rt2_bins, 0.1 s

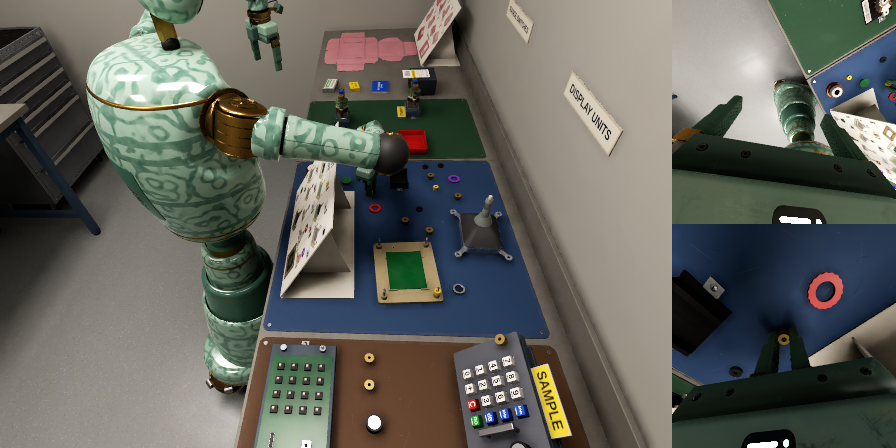R 440 -218 14, 0 0 -100, -95 -31 0, 15. L 391 205 337, 0 0 -100, 0 -100 0, 110. Base. Camera -249 -892 848, 43 55 -71, 75 -66 -5

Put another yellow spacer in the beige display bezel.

0 128 127 131 128 128 128 231 128 125 125 128 128 128 0 128 128 128
